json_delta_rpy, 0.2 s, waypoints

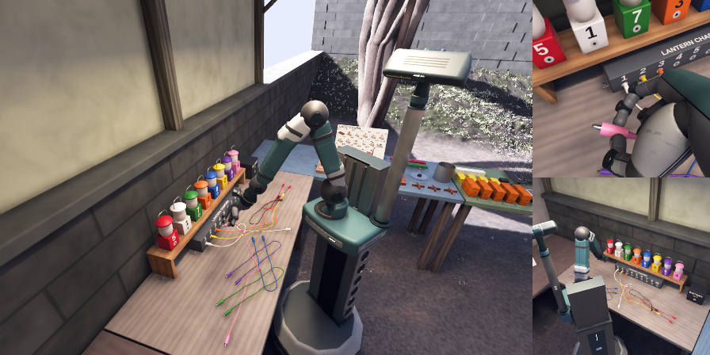R 454 -218 1004, 61 31 -73, -6 -90 -43, 1, tips 17 35 106, 24 57 108, 7 45 63. Base. Camera 815 560 1752, -51 -70 -51, -82 58 2

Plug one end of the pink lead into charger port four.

{"arm": {"position": {"x": -31.5, "y": -59.7, "z": -27.4}, "rotation": {"roll": 3.4, "pitch": 1.1, "yaw": -12.0}, "grip": 0.00, "thumb": {"thumb_x": 2.6, "thumb_y": 11.1, "thumb_z": -5.9}, "index": {"index_x": -2.6, "index_y": -10.6, "index_z": -6.4}, "middle": {"middle_x": 0.0, "middle_y": 0.1, "middle_z": 0.0}}, "base": {"forward": 0.1, "left": 0.0, "turn_left": 0.0}}
